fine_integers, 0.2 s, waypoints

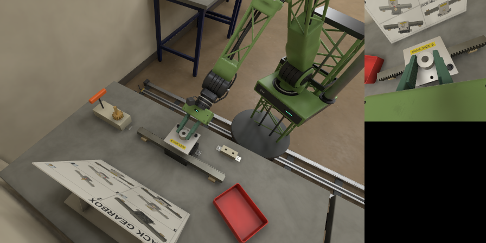R 863 46 120, 79 25 -57, 30 -95 0, 35. Base. Camera 1104 367 763, -35 -48 -81, -84 55 4
86254,4565,12018,-26297,-4044,-13857,3502,0,0,0

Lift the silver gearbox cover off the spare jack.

86340,2157,14015,-26279,-4050,-13883,2538,4,-10,0
